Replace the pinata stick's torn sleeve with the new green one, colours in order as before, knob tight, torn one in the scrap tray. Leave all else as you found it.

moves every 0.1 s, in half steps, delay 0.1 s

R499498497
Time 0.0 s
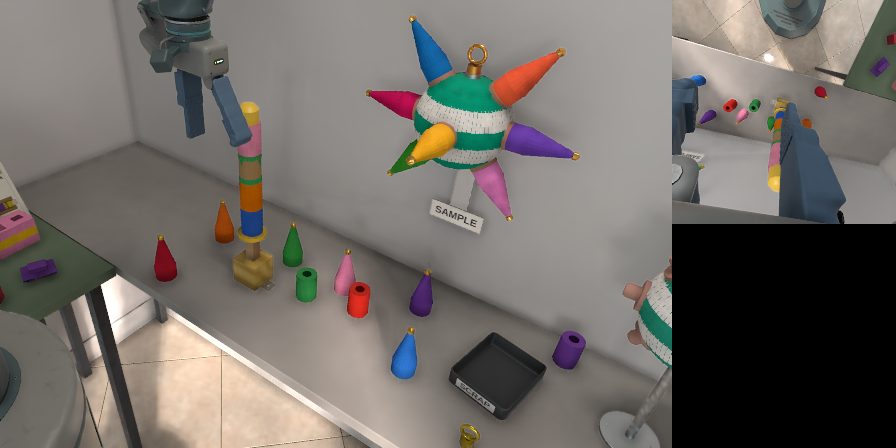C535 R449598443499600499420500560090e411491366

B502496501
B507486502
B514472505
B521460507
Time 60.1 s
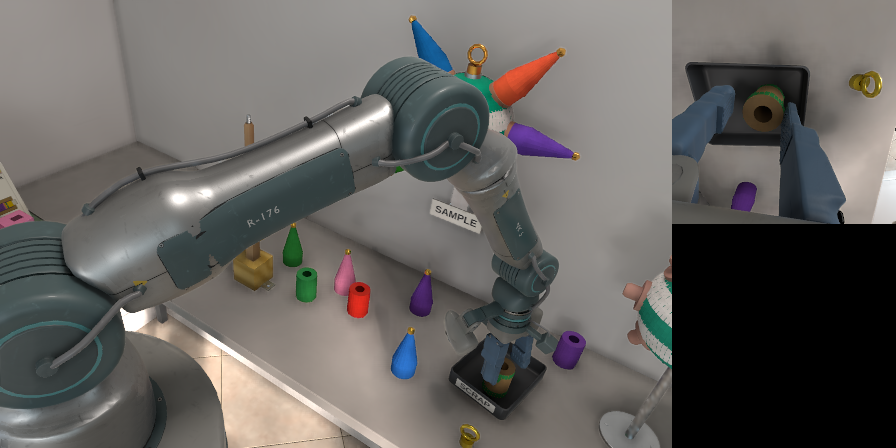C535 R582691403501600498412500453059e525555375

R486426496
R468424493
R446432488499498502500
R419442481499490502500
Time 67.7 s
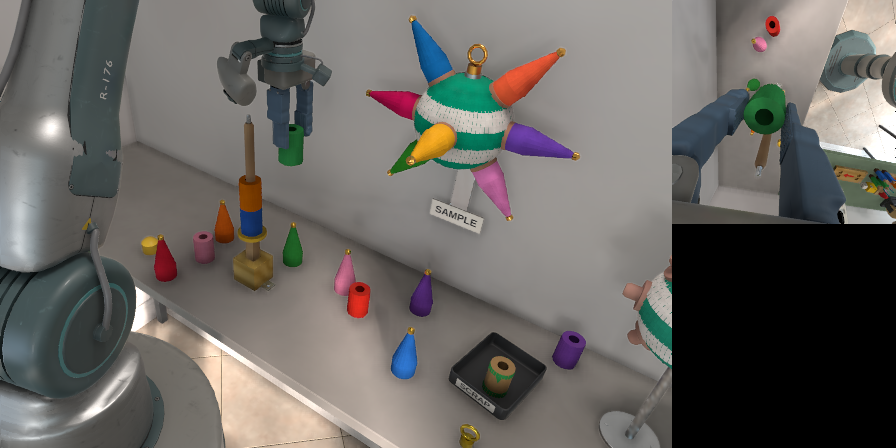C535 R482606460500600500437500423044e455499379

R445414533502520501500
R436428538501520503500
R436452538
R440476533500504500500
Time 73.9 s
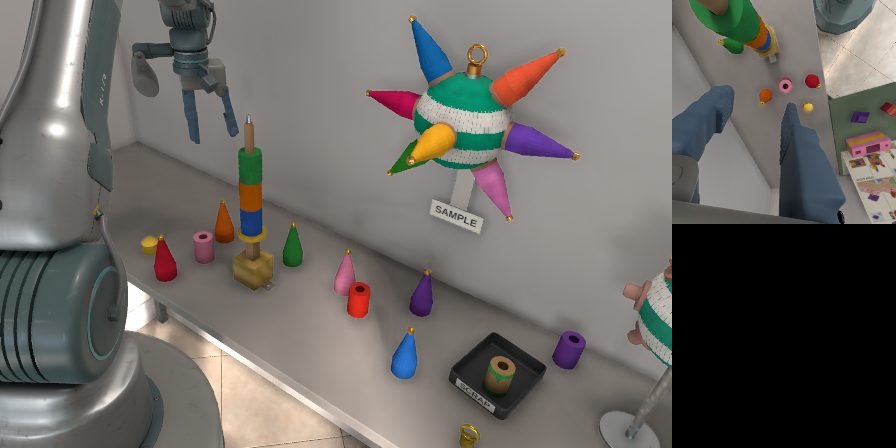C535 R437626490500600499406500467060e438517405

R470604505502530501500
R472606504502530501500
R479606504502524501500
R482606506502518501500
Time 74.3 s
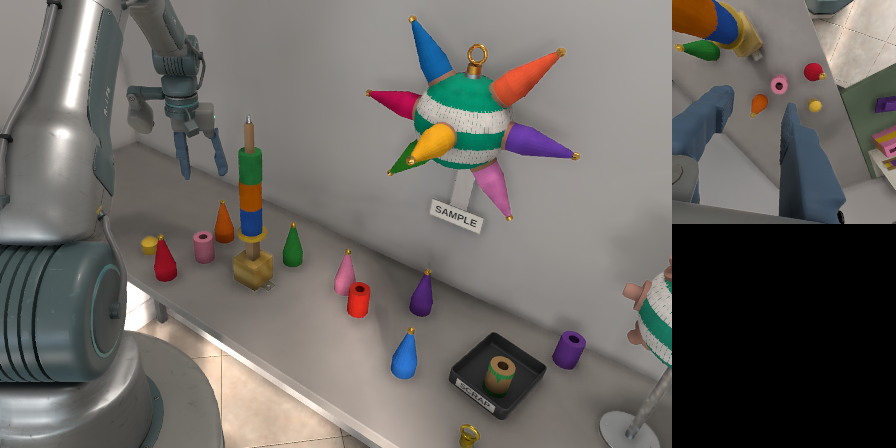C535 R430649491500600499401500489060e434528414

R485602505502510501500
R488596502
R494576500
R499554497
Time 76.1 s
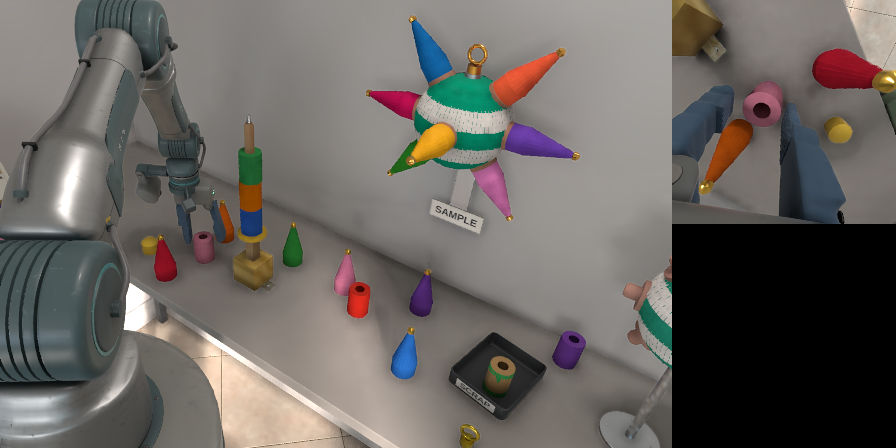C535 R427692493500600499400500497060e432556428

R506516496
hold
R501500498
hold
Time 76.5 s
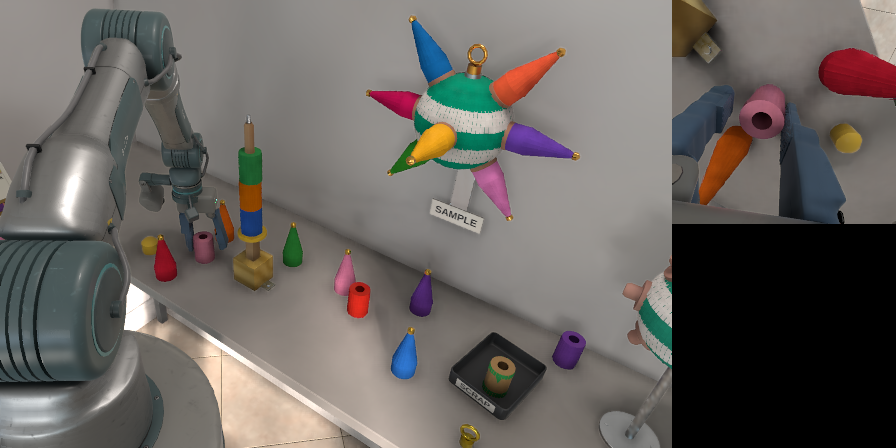C535 R428696493500600500400500497060e432559429

R501496498500500500482
hold
hold
hold
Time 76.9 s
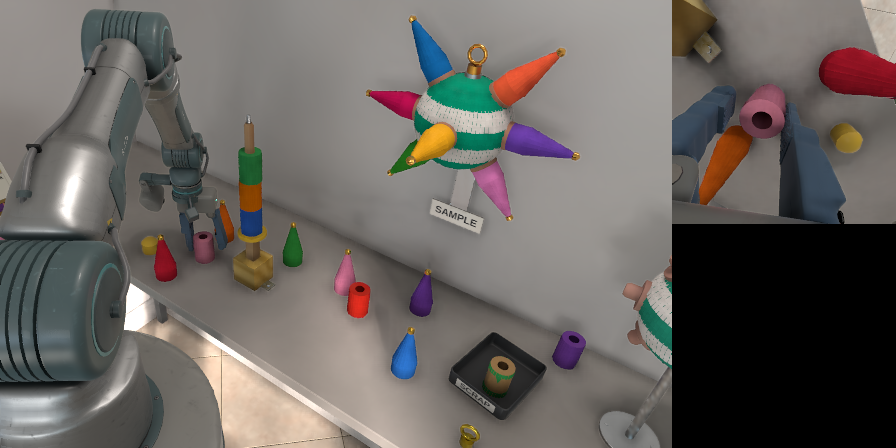C535 R428696493500600500400500497050e432559429

R499498497500500500495
hold
hold
hold
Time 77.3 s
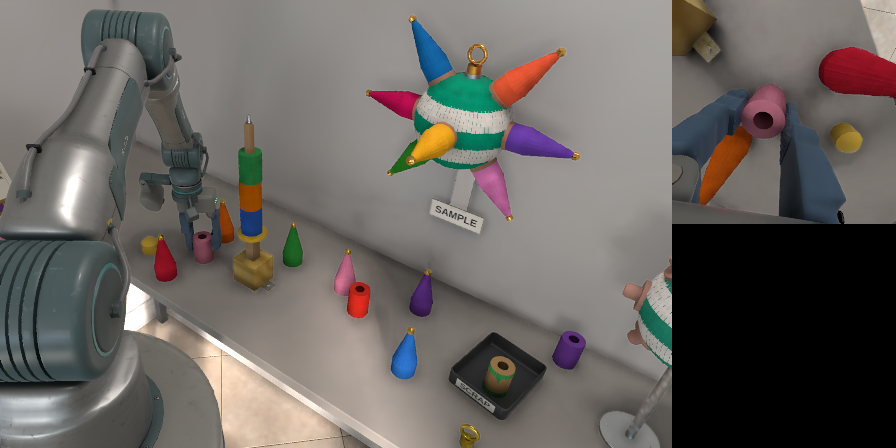C535 R428696493500600500400500497043e432559429

R502482496
R502464496
R502442496
R500428494
R502408496500494500500
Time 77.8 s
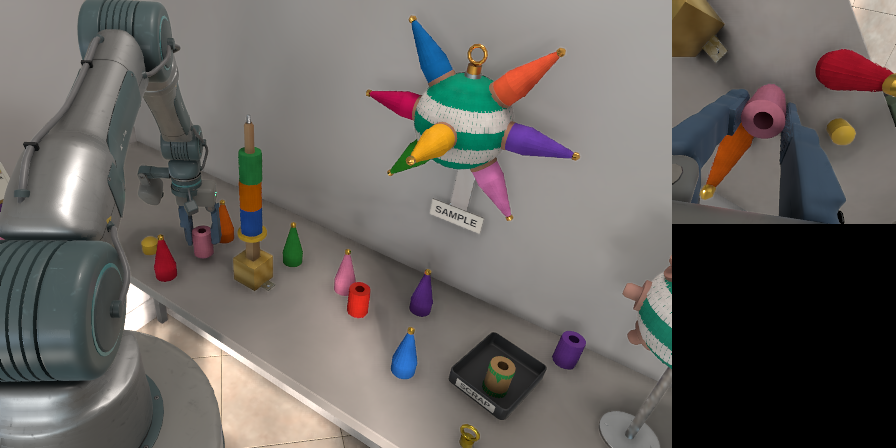C535 R428690493500600500400500497043e433554427

R503396493500486500500
R507388490500482500500
R507388488498480499500
R510388487498478499500
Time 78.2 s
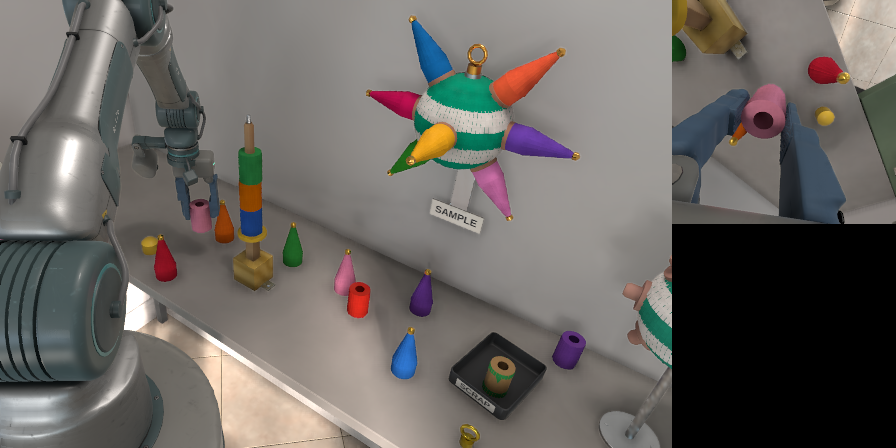C535 R429670492500600501401500489043e433539421

R511390485498478499500
R513388484500478500500
R514388482500478500500
R517390481498478499500
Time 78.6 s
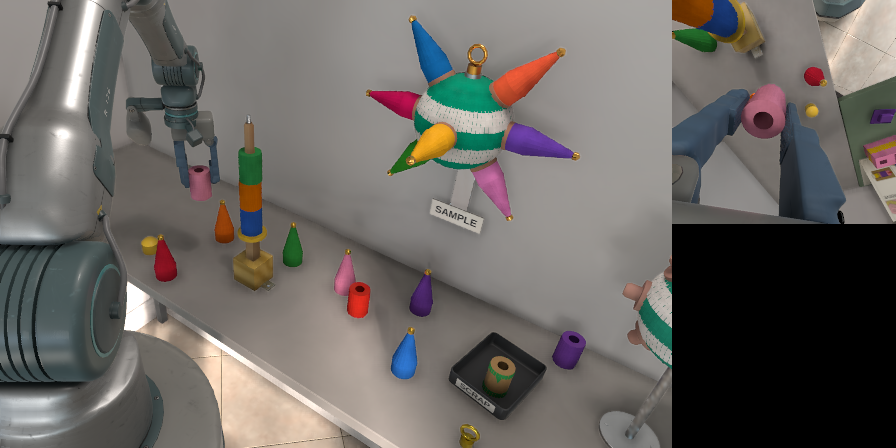C535 R431647490500600501404500473043e435525412

R519390482498478499500
R520390483498478499500
R522390479500478500500
R526392479500478500500
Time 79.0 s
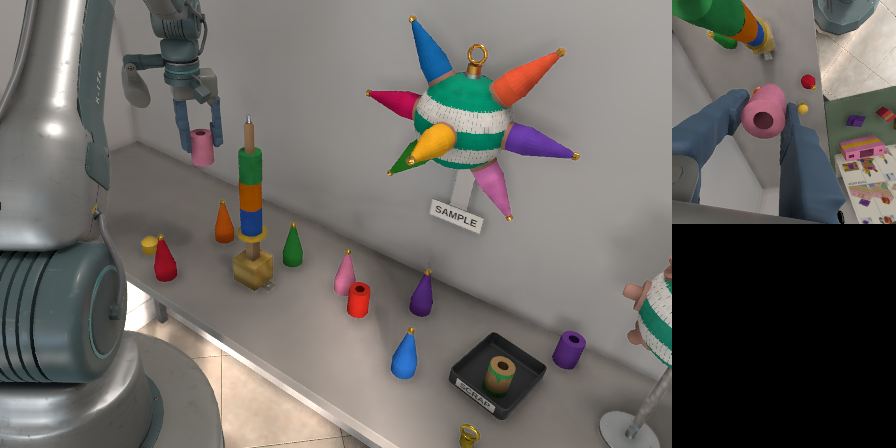C535 R434625486500600500409500458043e437514402

R532394476498478499500
R538398477498478499500
R545404476498478499500
R560412471500478500500
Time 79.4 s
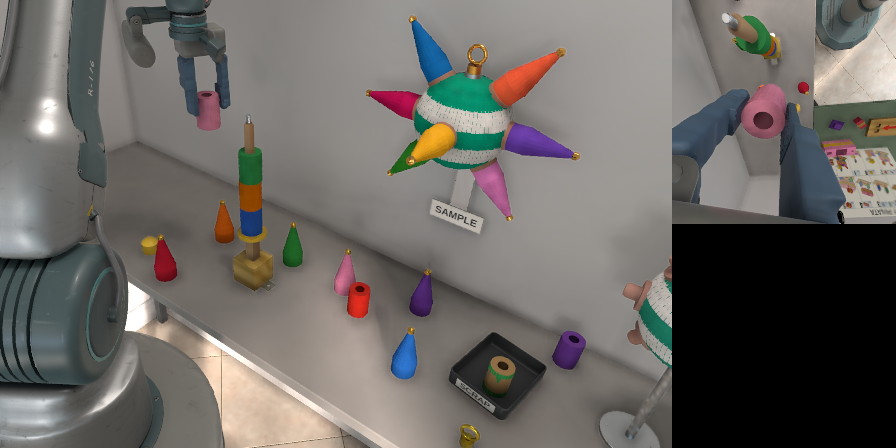C535 R441603483500600500417500444043e440506392

R573426466500480500500
R574452464
R567476465499496497500
R548498474
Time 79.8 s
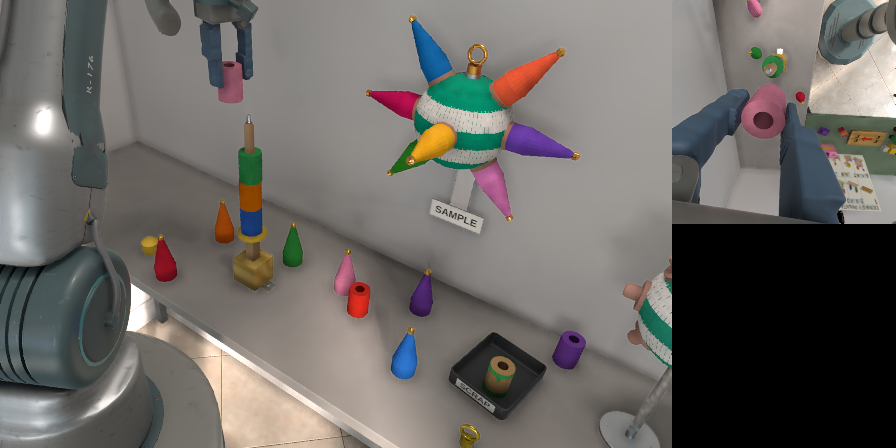C535 R454588477499600501425500434043e445500384

R529506482
R513506490
R505500493
hold
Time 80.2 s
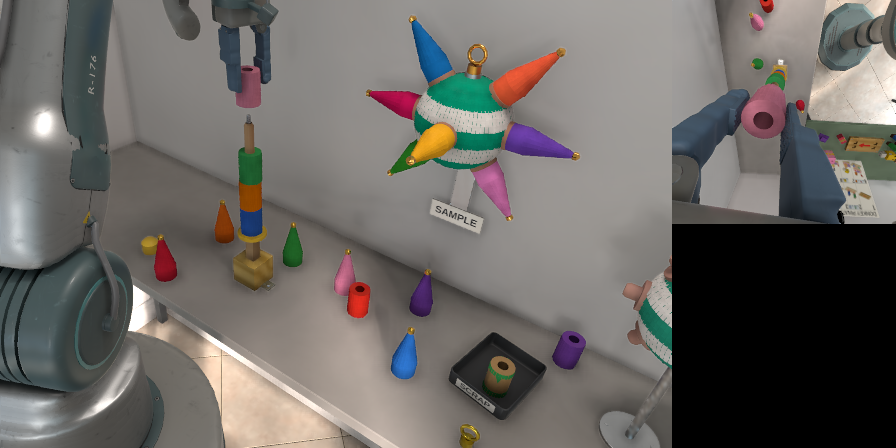C535 R461589473500600500426500433043e447499382

hold
R501512498
R500526500
R500534500
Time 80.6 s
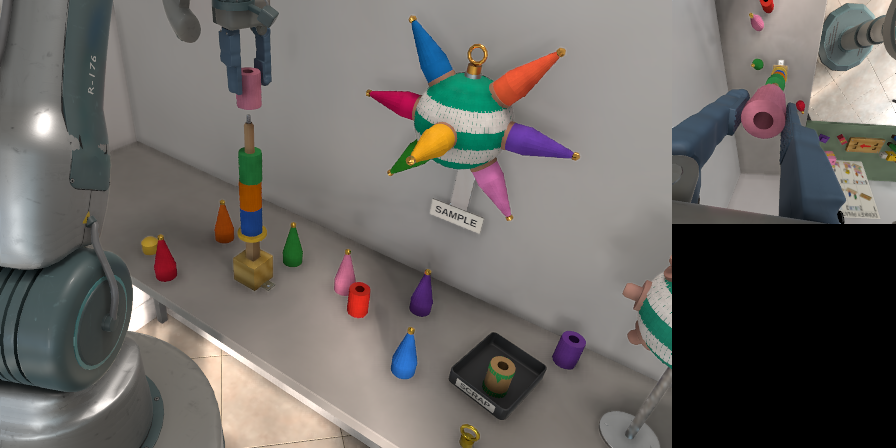C535 R461591473500600500425500433043e447499382

R499530497
R500530496
R500530496
R502532496
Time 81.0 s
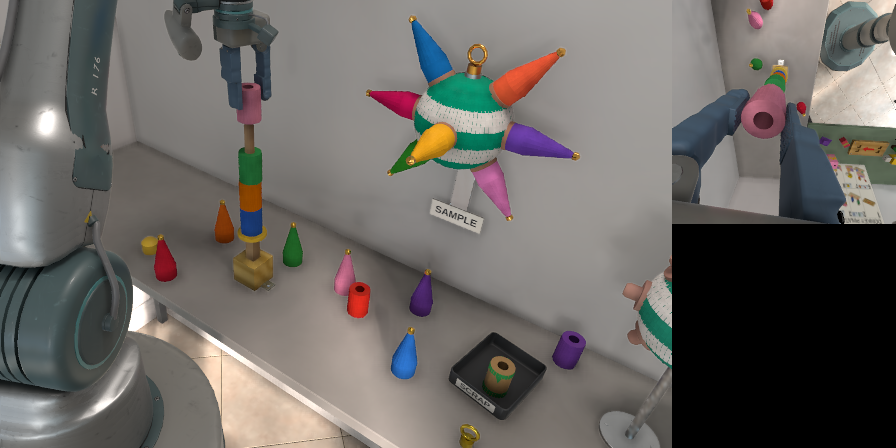C535 R461598473500600500425500433043e447501384

R501536498
R501544498
R501550498
R502542496
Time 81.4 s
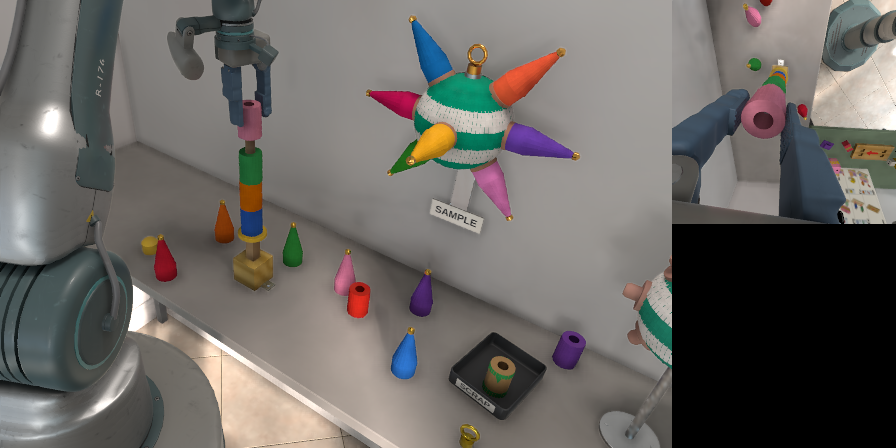C535 R461607474500600500425500433043e448502387

R502528496
R500518496
R500514496
R499508497
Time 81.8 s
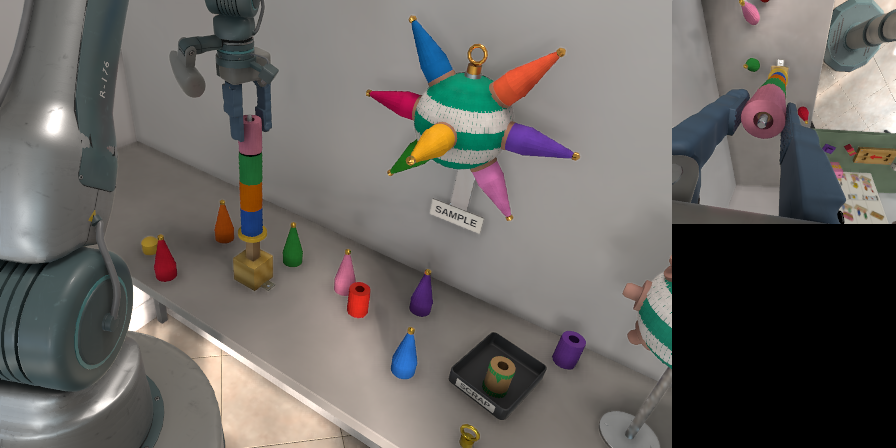C535 R461613473500600500425500433043e448504389

hold
hold
R502498496
R502498496500500500516
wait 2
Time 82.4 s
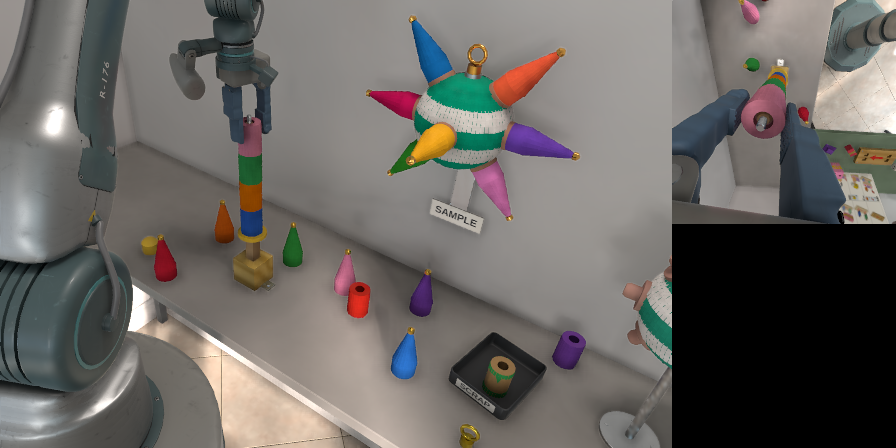C535 R461614473500600500425500433043e448504389

hold
hold
hold
hold
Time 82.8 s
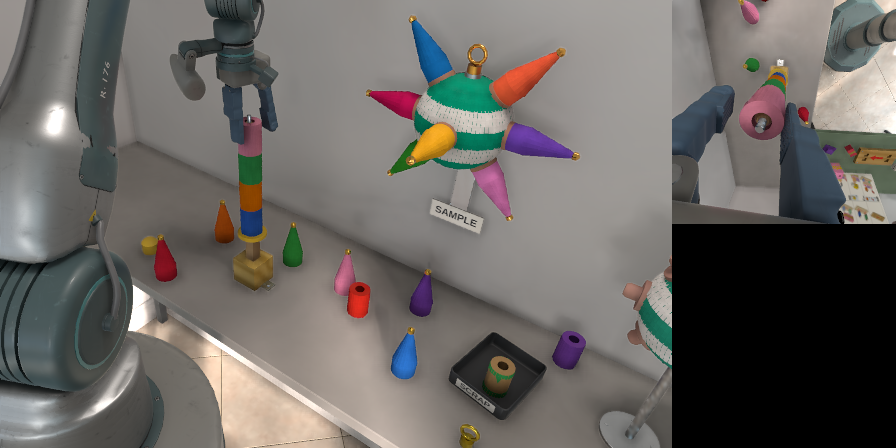C535 R461614473500600500425500433059e448504390

hold
R498482495
R495466491
R495444491
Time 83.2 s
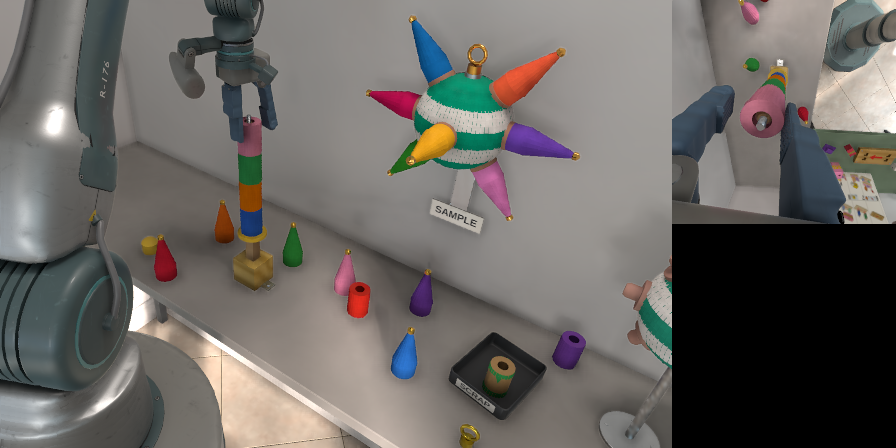C535 R461612473500600500425500433059e448504389

R497430492
R496434498
R490452502
R473474513500496500500
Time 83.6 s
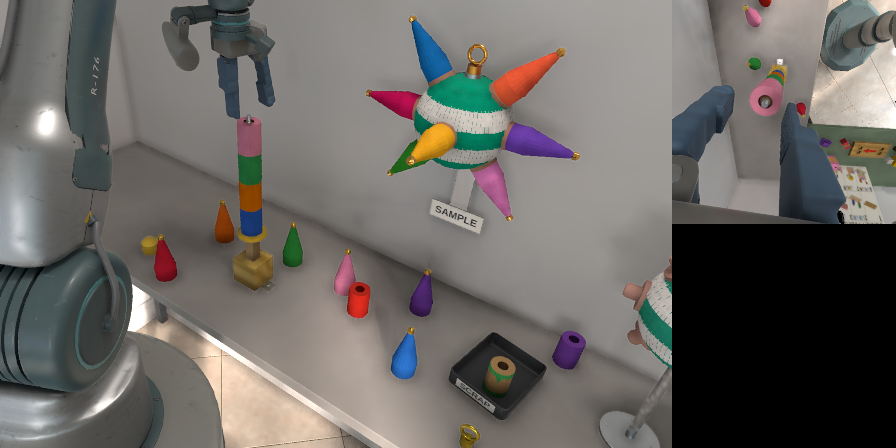C535 R460600473500600500425500433059e447501384

R454492522500492500500
R435514531500486500500
R422536535500482500500
R422560530500480500500
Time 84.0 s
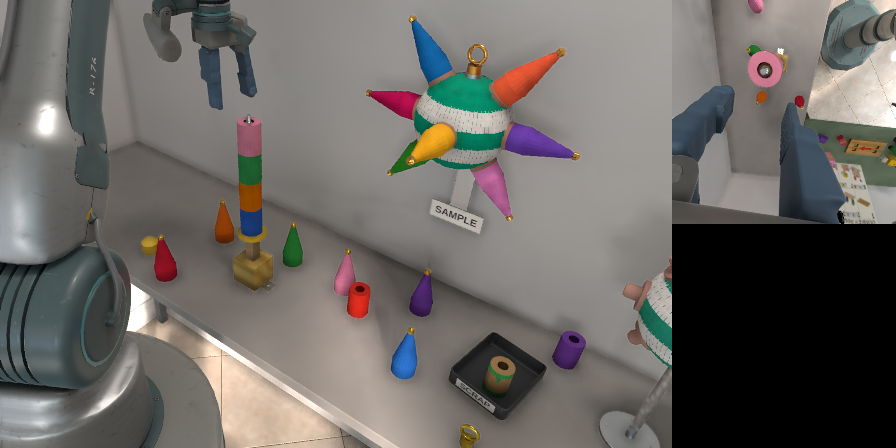C535 R449600479500600500430500428059e444503387

R429574524502480501495
R437586515501478503500
R444592509501478503500
R448596506502478501500
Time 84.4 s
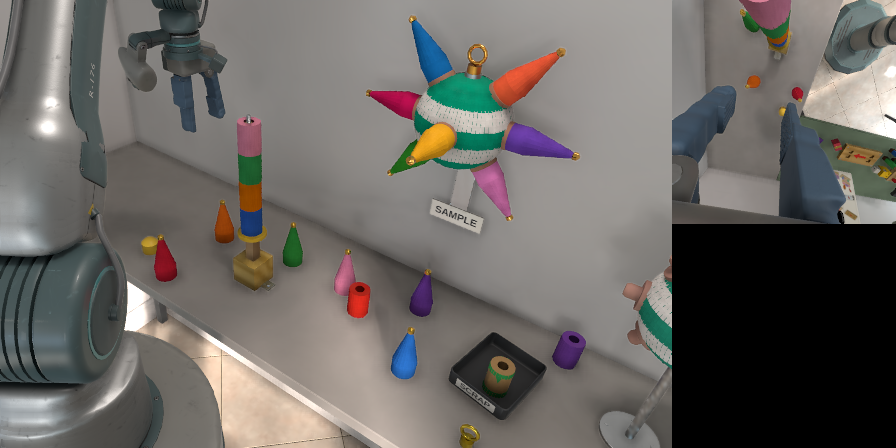C535 R435617483500600499442500418054e438509396

R448596506502480501500
R446596505500480500500
R448594506502478501500
R445594507502478501500
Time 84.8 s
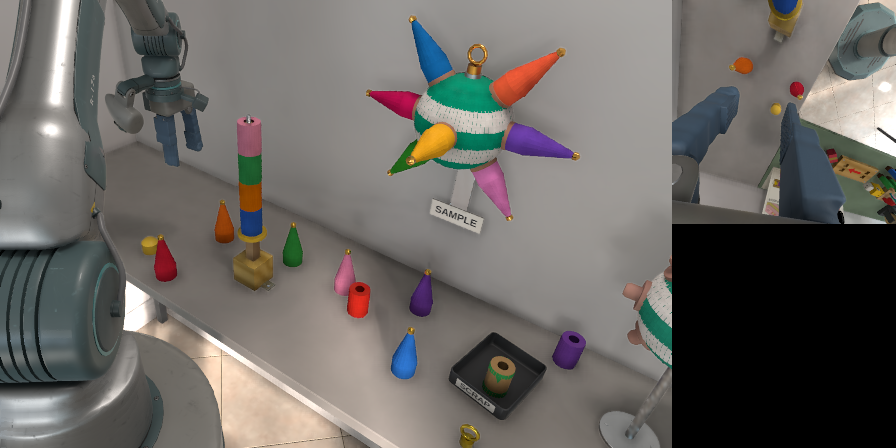C535 R424638485500600499455500411054e432518405

R445594507502480501500
R443594511502480501500
R445592512502480501500
R445592512500478500500
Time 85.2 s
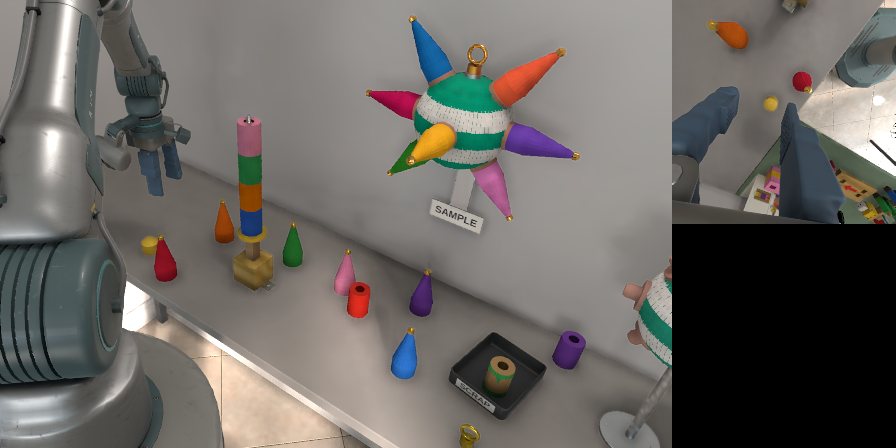C535 R412658488500600500469500405054e425530414

R449592513502478501500
R456592512502482501500
R466588509502486501500
R478572506
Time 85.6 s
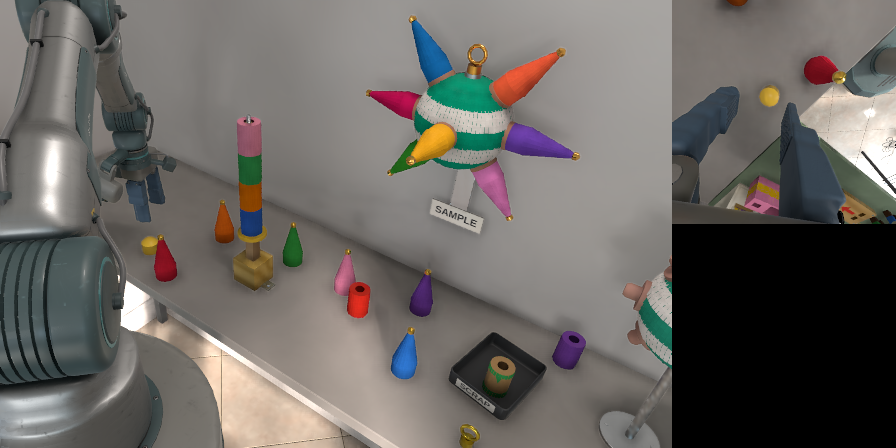C535 R402678491501600500483500402054e418545422

R490554502502496501500
R498534499
R499520497
hold
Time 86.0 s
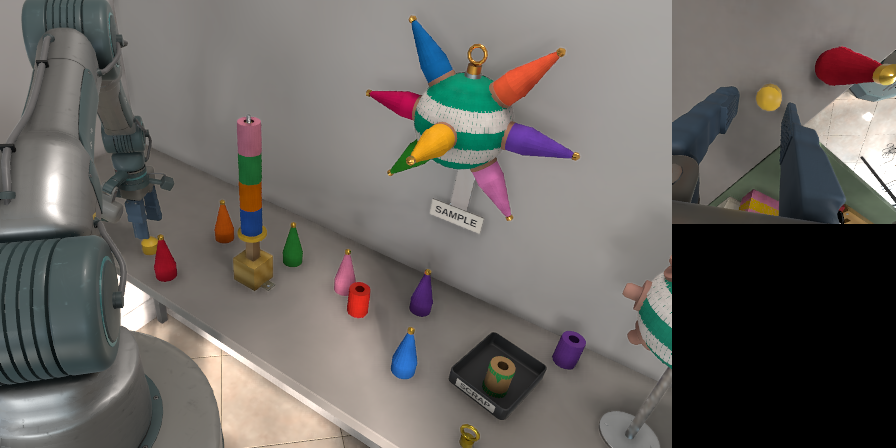C535 R400689491500600500486500401054e416556425

R499500497
hold
hold
R501496498
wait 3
R499508497499504502500
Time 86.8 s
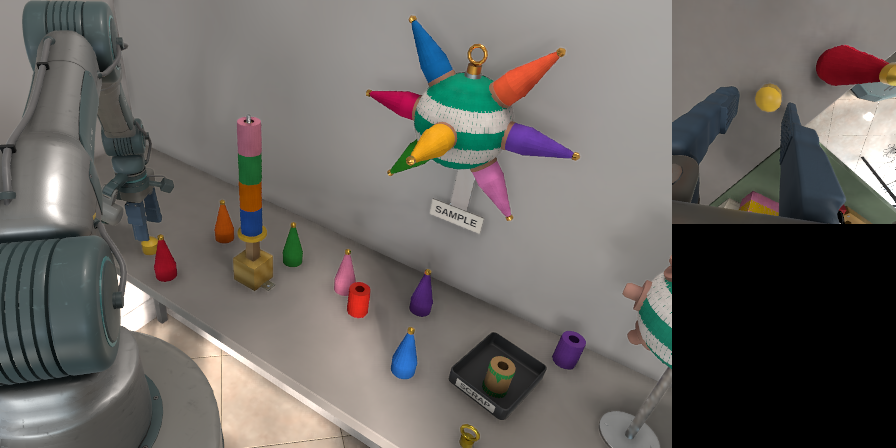C535 R400690491500600500486500401054e416557425

R499520497499506502500
R499536497500506500500
R500542500
R500538500
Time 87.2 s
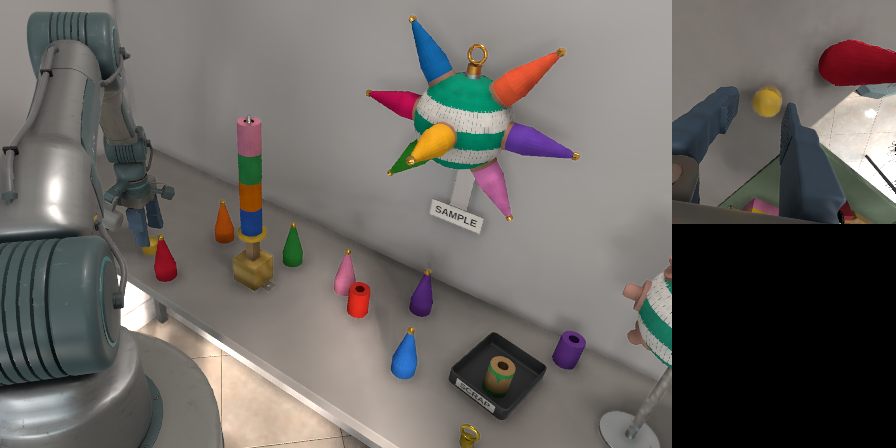C535 R399695491500600500482500402054e415560427

R502526501
R502518501
R501514503
hold
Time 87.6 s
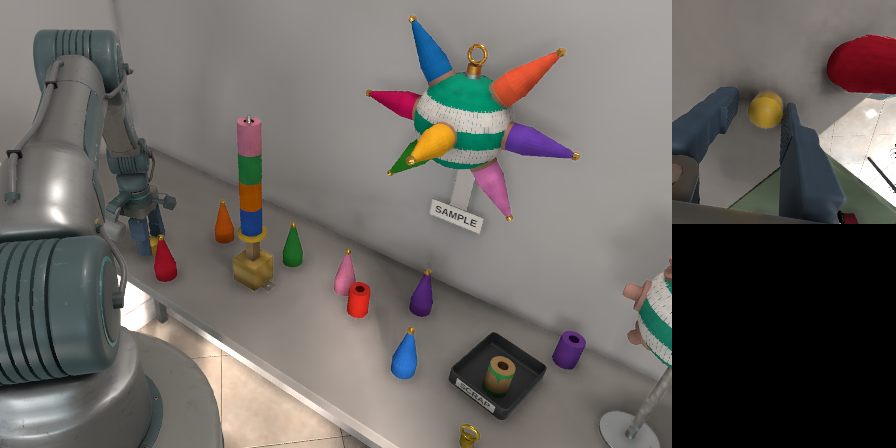C535 R399702492500600500482500402054e415566428

hold
hold
R502496496500500500476
hold
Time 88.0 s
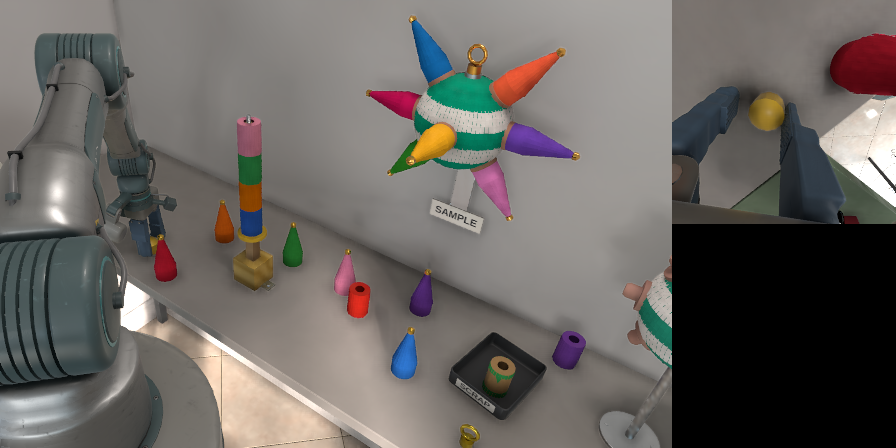C535 R399702492500600500482500402054e415568428

hold
hold
hold
hold
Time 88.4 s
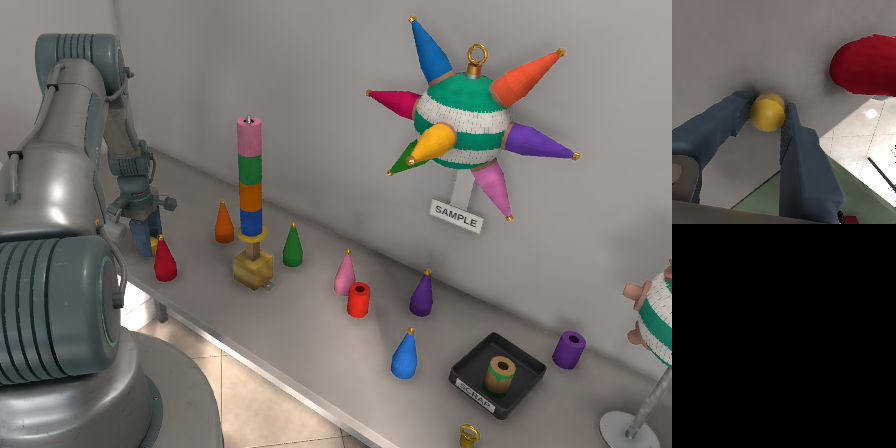C535 R400702492500600500482500402038e415568428

hold
R499496497500500500490
hold
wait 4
R501482498
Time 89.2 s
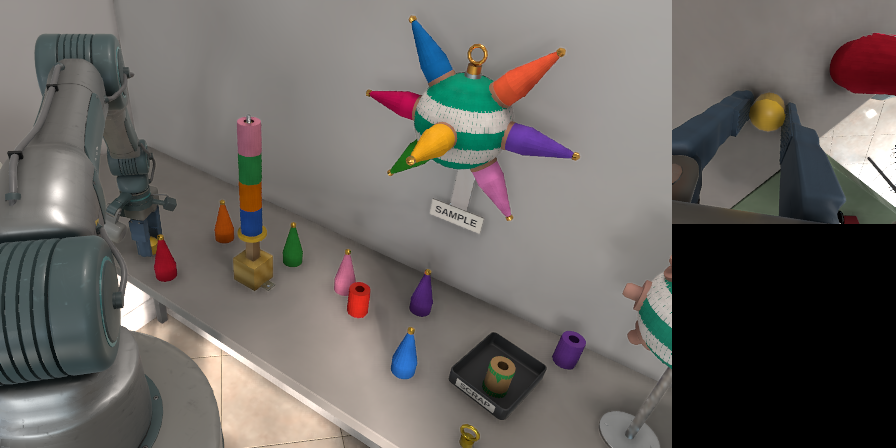C535 R399702492500600500482500402038e415568428

R502464496
R503442497502496501500
R507426494500488500500
R516410492500478500500
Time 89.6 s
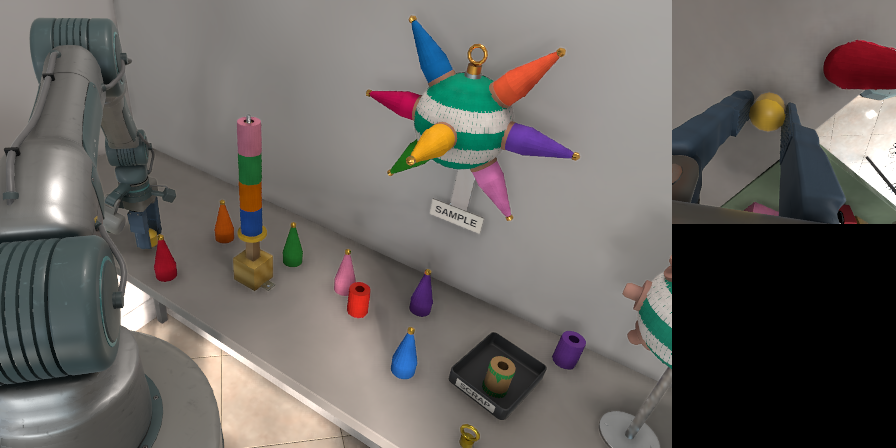C535 R400695492500600500484500401038e416562427

R527400487500470500500
R540396482500466500500
R548396479498466499500
R553400477499464497500
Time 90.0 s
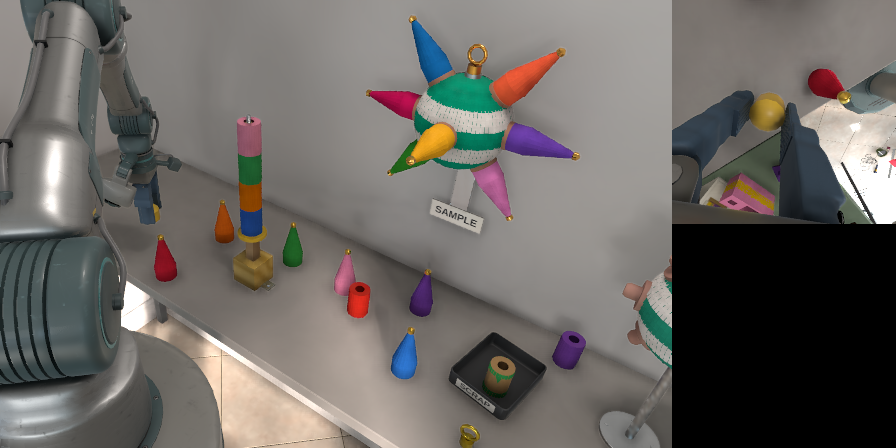C535 R406675490499600501506501400038e420546422

R558402477499464497500
R558404475498464499500
R560404475498464499500
R560406475498464499500
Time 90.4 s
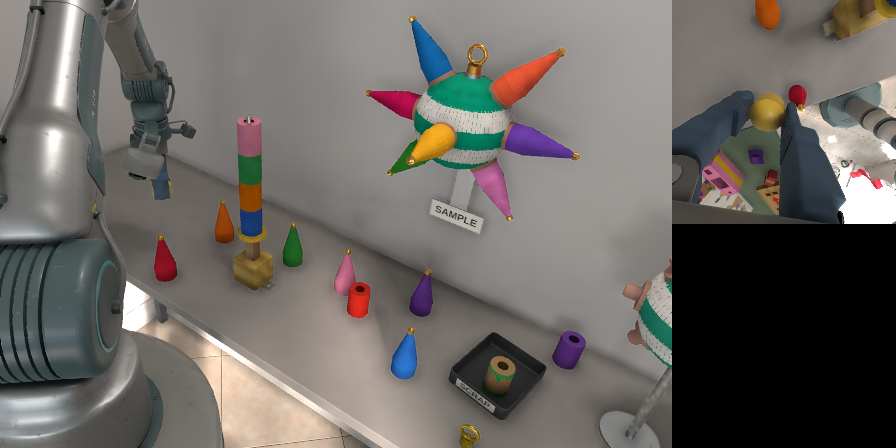C535 R417655486499600500531501405038e427529414

R560406475499464497500
R560404475499466497500
R558402477501466498500
R554400479500464500500
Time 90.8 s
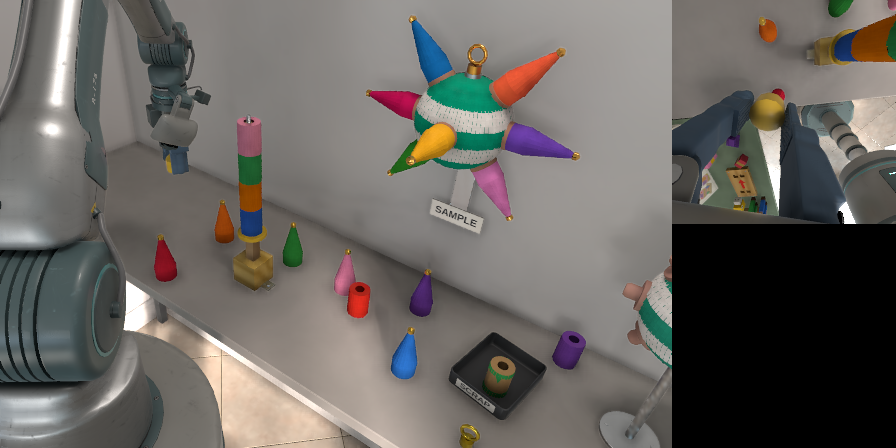C535 R430635481500600500555500416038e434517404

R550398480498464499500
R547398481498464499500
R546396483501464498500
R548396483501464498500
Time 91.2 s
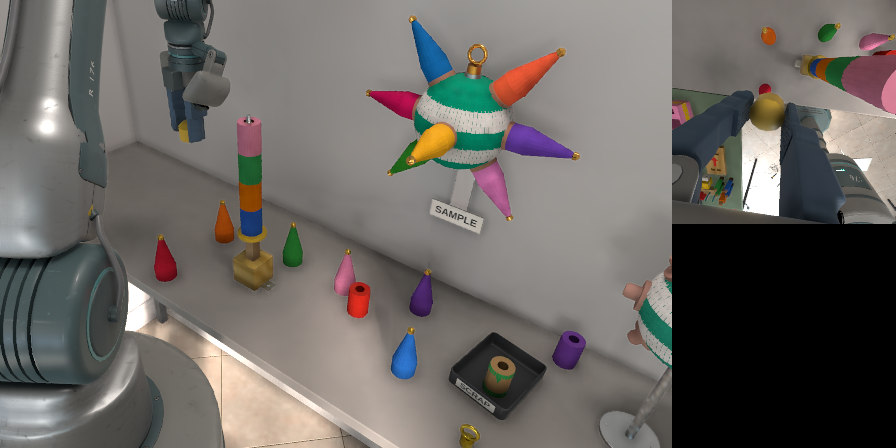C535 R440615478499600500575501434038e439507394

R553400483498466499500
R565414480498470499500
R579430477498478499500
R585454473500488500500
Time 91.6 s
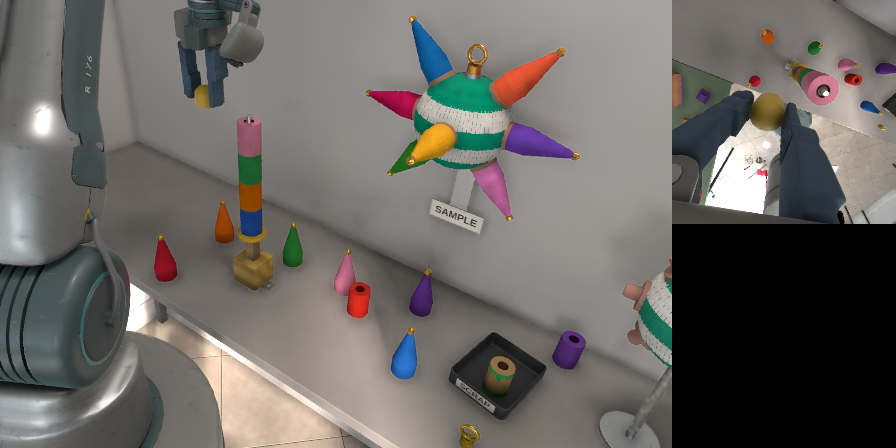C535 R452596475500600500588500453038e443501385

R578476474
R559494479
R536504487499500497500
R516510492
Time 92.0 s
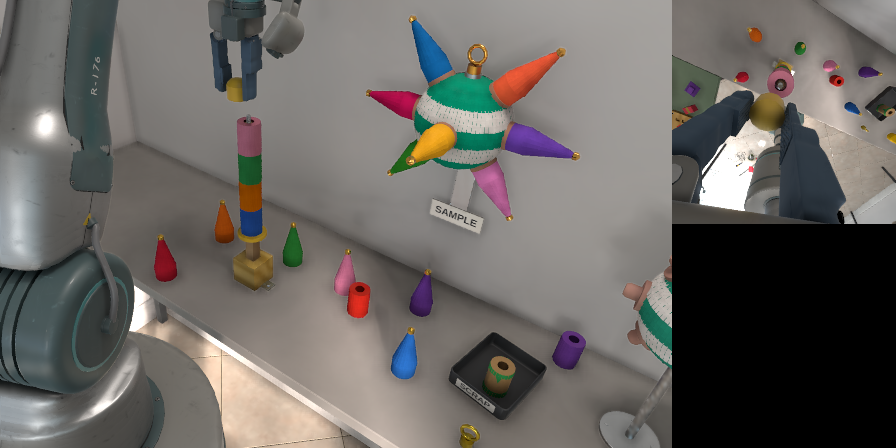C535 R467592471499600500590501456038e449499381

R506510496
hold
R502500496
hold
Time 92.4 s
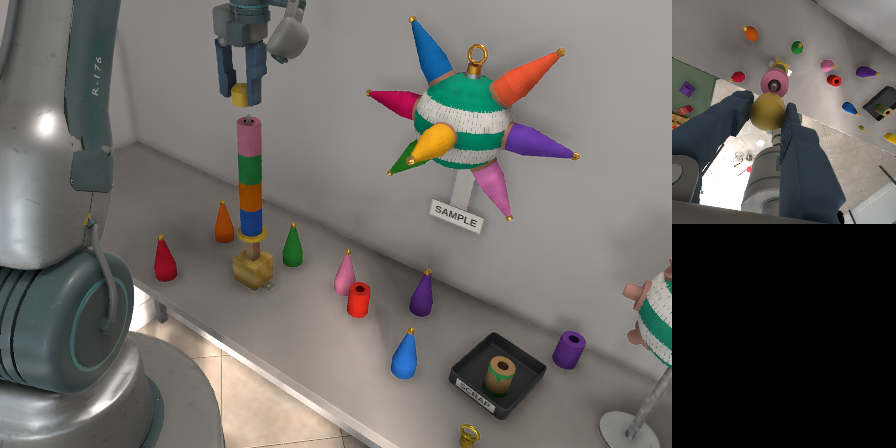C535 R468594471500600500590500456038e449499381

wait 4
R502506505
R505514515
R507520518
R508518516
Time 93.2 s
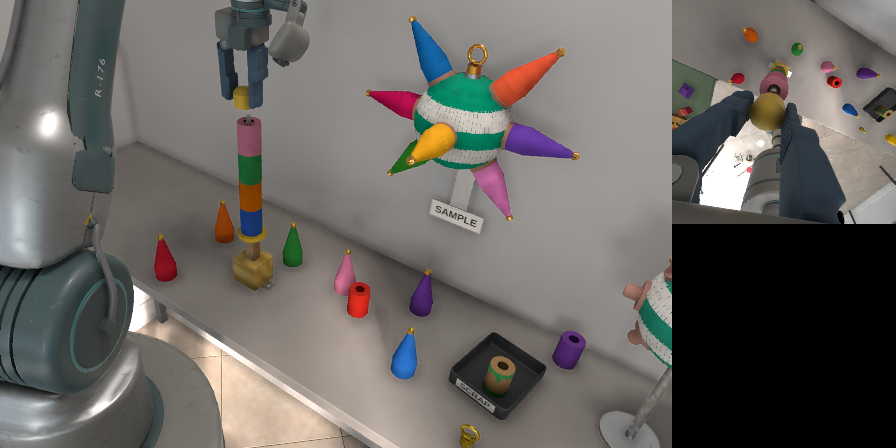C535 R468596473500600499590500456038e450501383

R505514509
R502510501
R501510498
R501512498
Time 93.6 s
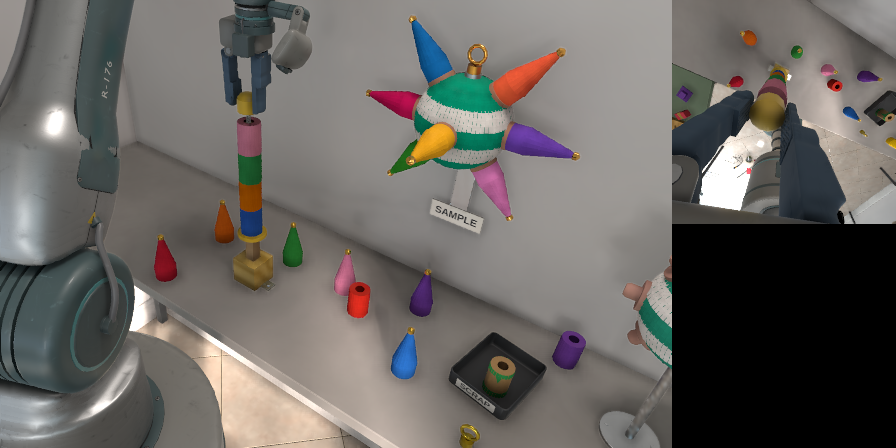C535 R469600475500600500590500456038e451503387

R501512498
R500510496
R500504496
hold
